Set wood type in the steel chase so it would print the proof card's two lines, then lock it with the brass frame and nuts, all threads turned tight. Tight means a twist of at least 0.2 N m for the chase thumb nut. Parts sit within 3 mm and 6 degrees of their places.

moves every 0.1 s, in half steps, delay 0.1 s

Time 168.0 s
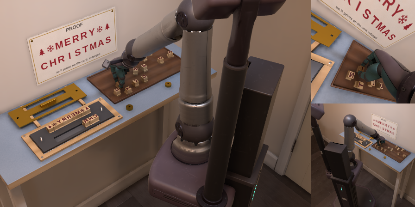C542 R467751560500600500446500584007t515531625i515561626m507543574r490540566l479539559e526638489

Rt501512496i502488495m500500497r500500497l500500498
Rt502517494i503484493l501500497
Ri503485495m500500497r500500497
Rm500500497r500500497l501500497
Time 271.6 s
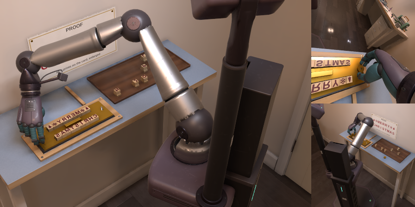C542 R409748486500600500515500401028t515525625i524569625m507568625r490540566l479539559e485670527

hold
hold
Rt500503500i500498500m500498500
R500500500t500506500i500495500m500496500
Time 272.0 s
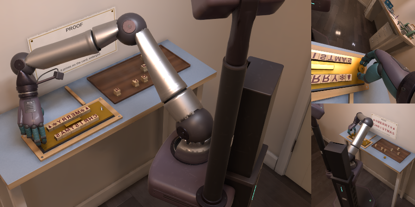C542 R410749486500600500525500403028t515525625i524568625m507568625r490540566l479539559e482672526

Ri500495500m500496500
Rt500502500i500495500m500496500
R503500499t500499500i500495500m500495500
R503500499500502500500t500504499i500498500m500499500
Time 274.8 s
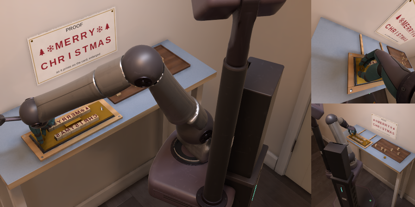C542 R409749486500600500491500600017t515530625i524562625m506563625r490542556l478542551e493651451

R502500501501634498500
R502500501501606498500
R503500499498572499500
R504498500498538499500
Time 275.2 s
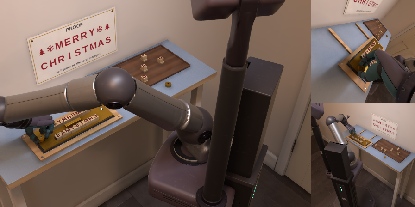C542 R409749486500600501560499580017t514531625i524562625m506563625r490542556l478542551e477664446

R504498500498516499500
Rt504515495i498493498m501493497r500501500
Rt504517495
Rt503518494i498492497m500492496
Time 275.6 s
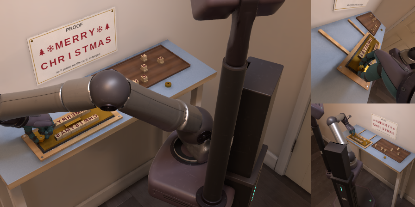C542 R409749486500600500569499572018t516530625i524562625m506563625r490543556l478542551e473667447

Rt501511497i499495498m499495498
Rt499502500i500499500m500499500
R502498501t499498500i500502500m500502500
Rt500497500i500504500m500504500
Rt500496500i500505500m500505500
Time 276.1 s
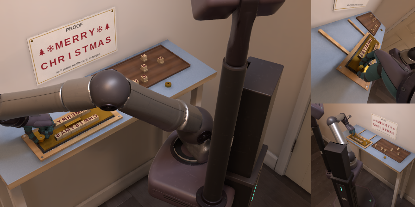C542 R409749486501600500569499572021t516528625i524564625m506564625r490543556l478542551e473667447

hold
Rt500498500m500501500r500499502l500499501
Rr500498506l501498505
Rt499500499r500499504l500499504
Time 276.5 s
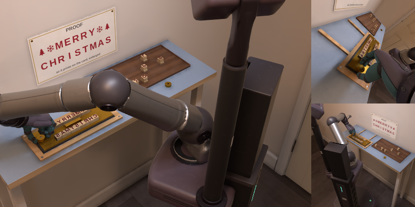C542 R409749486501600500569499572029t516525625i524568625m506568625r490542557l478541551e473667447

Rr500497504l500499503
R502496501500496500500r500498504l501498503
R502492501500484500500l501498503
R503490499500458500500
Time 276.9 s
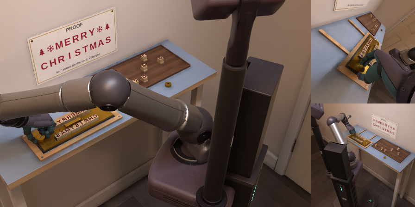C542 R409749486501600500568499573028t515525624i524568625m506568625r490539563l479539557e473667447

R504488500499420502500r500501501l500500502
R504490500499388502500r500501501
R503492502500366500500r500501501
R502496501500358500500l500501501
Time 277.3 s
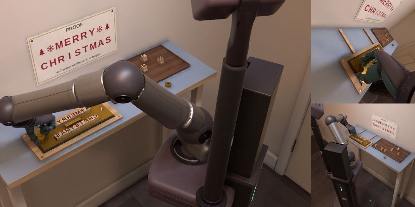C542 R409747486500600500526500596028t515525624i524568625m506568625r490540565l479538559e482659446

R503498499500354500500r500500501
R504498498500356500500
R504498498499364502500
R503498499499376502500
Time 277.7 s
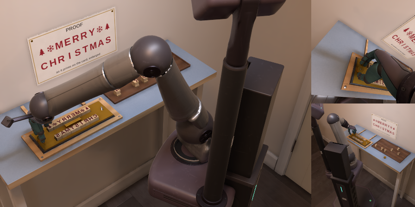C542 R409747486502600500444501583028t515525624i524568625m506568625r490540566l479539560e498647455

R502498501499396502500
R503498502501414503500
R503496502501426503500
R502496504499434502500
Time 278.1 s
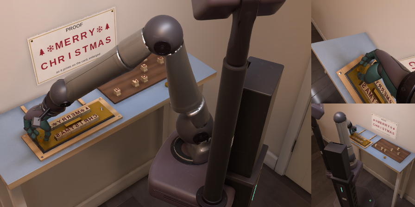C542 R410748485502600500407501536028t515525624i524568625m506568625r490540566l479539560e505642470

R501496503499438502500e506500583
R501498503499438502500e502504582
R502498501499434502500
R501498503497430501500e498516599
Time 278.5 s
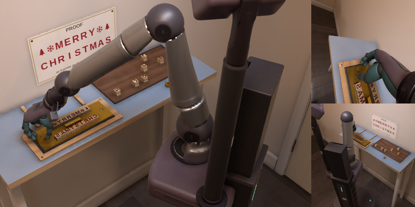C542 R410748485501600501400501499028t515525624i524568625m506568625r490540566l479539560e506641483

R502496504497422501500
R502498501498402499500
R502496501499378502500
R502496501497362501500
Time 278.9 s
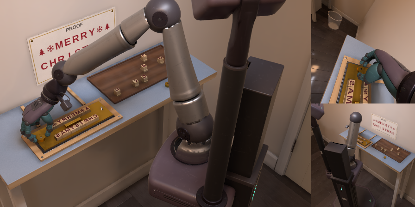C542 R410748485502600501413502451028t515525624i524568625m506568625r490540566l479539560e505645501

R502498504497356501500
R503504502497356501500
R503510502498362499500
R503514502499388497500
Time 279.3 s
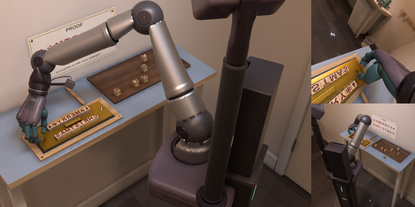C542 R409747485500600500479500402028t515525624i524568625m506568625r490540566l479539560e494659521

R503512502501422498500
R504508500501458498500
hold
hold
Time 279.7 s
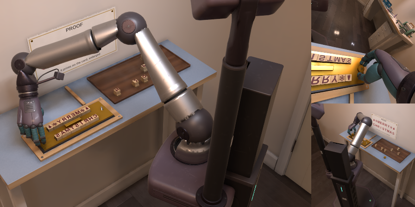C542 R409749486500600500523500403028t515525624i524568625m506568625r490540566l479539560e483670524

R502500501
hold
Rt500504500i500495500m500495500
R502500501502500501500
Rt500504500i500494500m500495500
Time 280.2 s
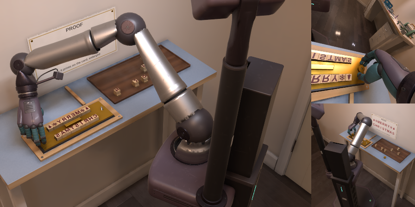C542 R409749486501600500524500403027t515526624i524567626m506567625r490540566l479539560e482671524

Rt500501500i500494500m500495500
Rt500502499i500498499m500499499
Rt501509498i499496498m500496498r500500498l500500498
Rt502516496i499494498m500494497r500500497l501500497
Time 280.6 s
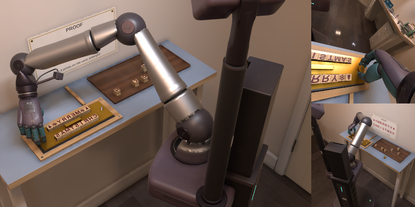C542 R409749486500600500524500403020t515527624i524563626m506563626r490540566l479539560e482671524

R502498501500516500500t502516495i499492497m500493497
R503498499499536502500t501516495i498491497m500492497r500500497l501501497
R503498499499574502500m499491497r500500497
R503498499499608502500m499492497r500500497l500500498
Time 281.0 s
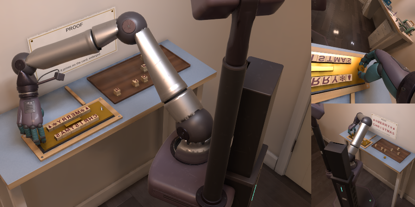C542 R409749486500600501516500401018t515530624i524563625m507562625r490540563l479539557e484669524

R503498499500632500500t502513497i499492498m499494498r500500497l500500498
R503498499500642500500t502511497i500494498m500496498l500500498
R502498501502640501500t502513496i499493498m500495498r500501497l500501498
R502500501501636503500t502516495i499493498m500494497l500501498
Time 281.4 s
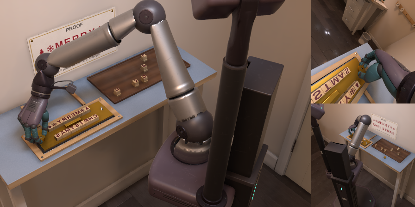C542 R409749486501600500449501414018t514529624i524562625m506562625r491540559l479540554e498656519

R502500501501622503500t502517495i498492498m500492497
R502500501501604503500r499501499l500501499
R503498499501586503500l500501499
R503498499502572501500t503516495r499501499e503480388
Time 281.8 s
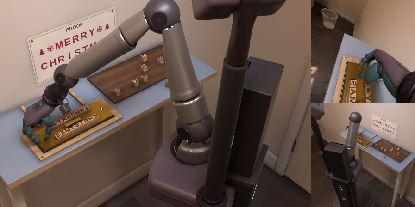C542 R409749486501600500404501473018t514530624i523562625m506562625r490541557l479541552e505644497

R503498499502562501500
R501498498502556501500e497496412
R501498498502556501500i499491497m500493497r500501499
R501498498500560500500e491504414
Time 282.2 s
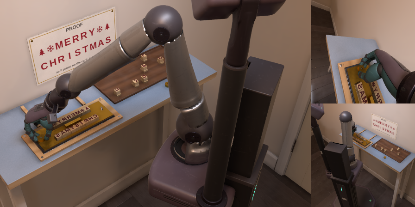C542 R410749486500600500401500513018t515530624i523563625m506562625r490542556l478542551e505641480

R501500498501570498500
R500498500503582499500
R500498500503594499500
R500498500504610500500e462540400
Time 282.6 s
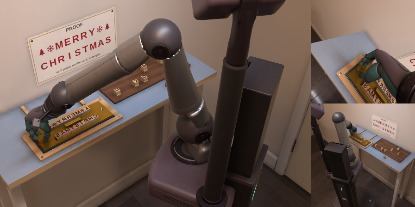C542 R410749486501600499414501550018t514530624i524562625m506562625r490542556l478542551e504643464

R500498500502626501500
R500498500503638499500
R500498500503644499500
R500498500501646498500
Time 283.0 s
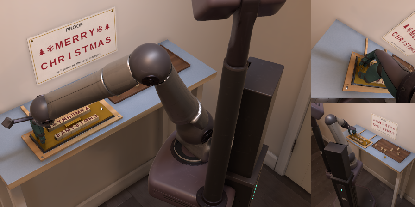C542 R410749486499600499467500594018t514529624i524562625m507562625r490542556l478542551e496650448

R502498501501646498500
R502498501500624500500
R500498500499594497500
R503498499498556499500t505517495i499493498r500501500
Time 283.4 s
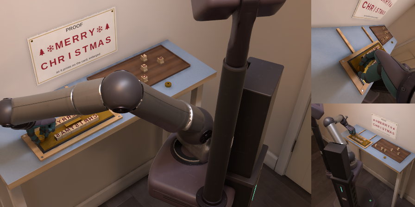C542 R409749486499600501549500587018t514529624i524561625m507562625r490542556l478542551e479665441

hold
hold
hold
Rt503515496
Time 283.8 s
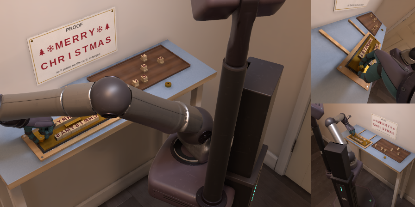C542 R410749486499600501569500573018t515529624i524562625m507562625r490543556l478542551e474669443

Rt501507499i499497499m500497499
Rt500499500i500501500m500501500
Rt500498500i500503500m500503500
Rt500496500i500504500m500504500
hold
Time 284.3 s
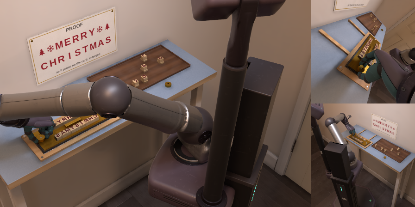C542 R409749486500600500568500573023t514527624i524564625m507564625r490543556l478542551e474669443

Rt500499500i500503500m500503500r500499501l500500501
Rr500498503l500498504
R502498501r500497504l500499503
Rr500499506l501498505
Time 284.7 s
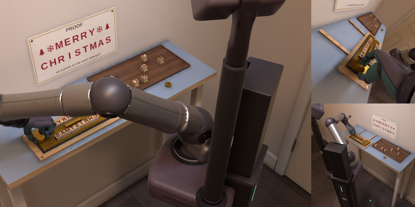C542 R409749486500600500568500573028t515525624i524568625m507568625r490541558l478541553e474669443

R502496501r500499505l500500503
R502494501500490500500r500499503l500500503
R502490501500476500500r500500502l500500502
R503490499500442500500r500500502
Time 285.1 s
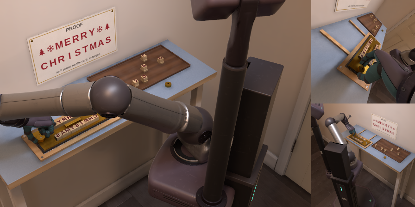C542 R409749486500600500566500575028t515525624i524568625m507568625r490540564l478540557e474669443

R504490500500406500500
R504490500500376500500r500500502l501500501
R504494500500362500500
R503496499503356499500l501499501
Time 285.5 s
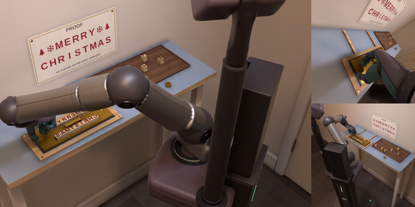C542 R409747486500600500517500599028t515525624i524568625m507568625r490540566l479540559e484660442

R503500499502354501500
R503500499502360501500
R504500498500368500500
R504498498500382500500
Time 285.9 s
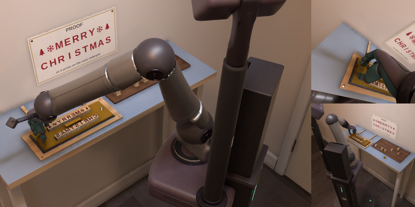C542 R409748486501600500437500578028t515525624i524568625m507568625r490540566l479539560e500647452

R503496499499400502500
R501496503499418502500e517482592
R501496503499430502500
R501496503499436502500e506496580
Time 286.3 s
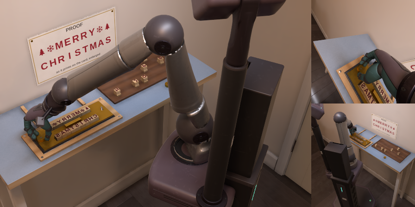C542 R410748485501600500405501530028t515525624i524568625m507568625r490540566l479539560e506642470

R502496504499438502500
R502496504499436502500e502504582
R501496503499432502500
R502496501499426502500
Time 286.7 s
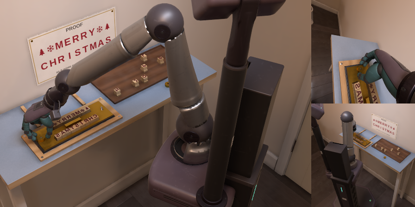C542 R410748486501600501400501493028t515525624i524568625m507568625r490540566l479539560e506641484

R502498501499408502500
R502498501499384502500
R502496501499366502500
R502496501497356501500
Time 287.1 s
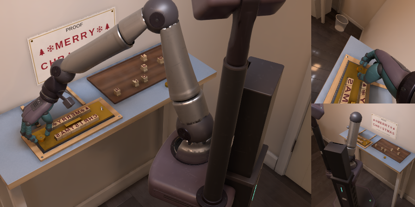C542 R409747485500600501420501439028t515525624i524568625m507568625r490540566l479539560e504646501

R503502502498356499500
R503508502501358498500
R504512505501380498500
R503512502501410498500
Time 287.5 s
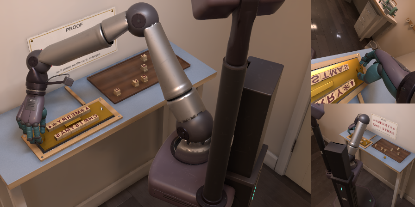C542 R409747485499600500492500400028t515525624i524568625m507568625r490540566l479539560e491659517

R503510502501448498500
R504504500501476498500
R503502502501492498500
hold
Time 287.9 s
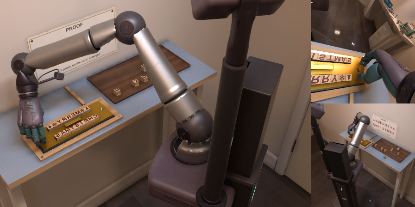C542 R409749486499600500524500403028t515525624i524568625m507568625r490540566l479539560e482667519

R502500501
Ri500499500m500499500
Rt500504500i500495500m500495500
R503500499
Rt500504500i500495500m500495500
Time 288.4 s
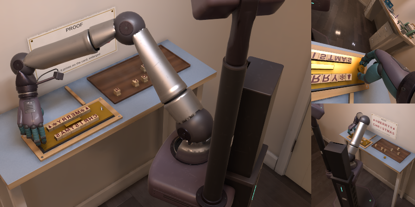C542 R409749486500600500524500403026t515526624i524566625m507566625r490540566l479539560e481667519

Rt500504500i499500500m500495500
Rt501503499i499498499m500499499r500500499
Rt501510497i499494498m499497498r500500497l500500498
R503500499500510500500t502514496i499492498m499494497l500500497
R503498499500528500500t501510497i499494498m500495498r500500497l501500497
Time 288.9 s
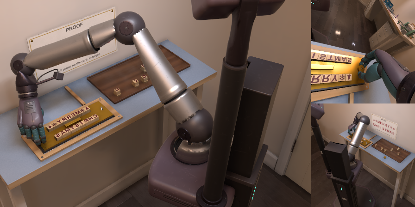C542 R409749486500600500524500403019t515529624i524564625m506563625r490540565l479539559e481667519

R503498499500560500500t501510497i499493498r500500497l501501497
R503498499500598500500t502511497r500500497
R503498499499626502500i499494499r500500497l500500498e585420460
R503498499499640502500t503513497r500500497l500500498
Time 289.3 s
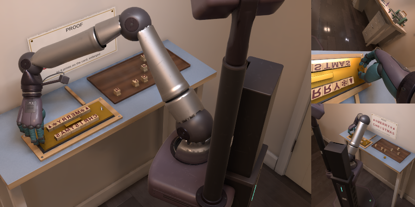C542 R409749486501600501494501400018t514529624i524562625m507562624r490540561l479540555e488662519

R503498499501644503500t503515496i499494498m499495498l500500498
R503500499502646501500t503517496i499493498m499494498r500501498l500501498
R503500499502632501500r500501498l500501498
R502500501501608503500
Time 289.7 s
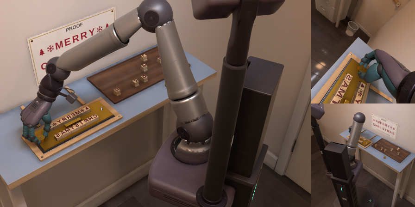C542 R409749486501600501421501438018t513530624i524562625m506562624r490540558l479540553e501648505

R502500501501588503500t505515495i499492497r499501499l500501499
R503500499501572503500
R501498498500564500500e502490404
R501498498500560500500r500502499
